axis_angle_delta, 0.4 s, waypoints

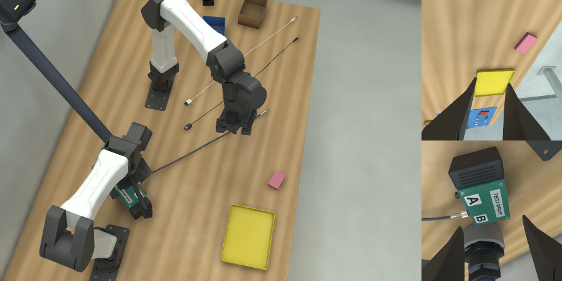R 74 -115 908, -27 17 -95, -64 -77 5, 75. L 352 90 983, 23 -39 -89, 96 -3 26, 38. Camera 351 -604 2168, -6 48 -88, 98 20 4

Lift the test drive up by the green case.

right position: -0.5 0.0 -5.2; rotation: 0.94 0.33 0.05 3.3
left position: 0.0 0.0 0.0; gripper: 3.8
